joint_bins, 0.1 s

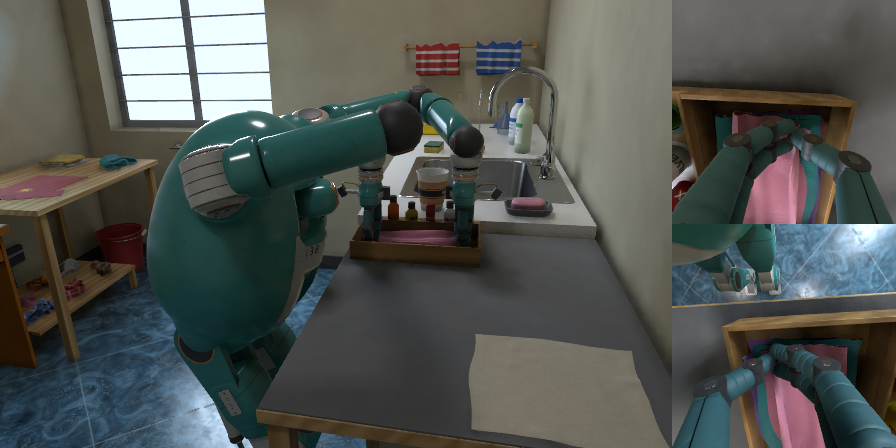R joints 124 5 -85 101 101 -72 26, 223 173 38, -1 0 -100, -5 100 0, 0, tips 0 -17 143, 12 -7 143, -12 -5 143. L joints 99 70 -81 114 -86 80 -21, 440 198 43, 0 1 -100, 5 -100 -1, 0, tips 0 15 144, 12 3 144, -12 3 144. Torso joints 452. Base. Camera 516 -1000 524, -29 89 -35, 95 30 -4

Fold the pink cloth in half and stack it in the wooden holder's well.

128 127 128 127 128 128 128 0 128 128 128 128 128 128 128 128 128 128 129 128 128 128 128 127 1 128 128 128 128 128 128 128 128 128 128 128 128 128
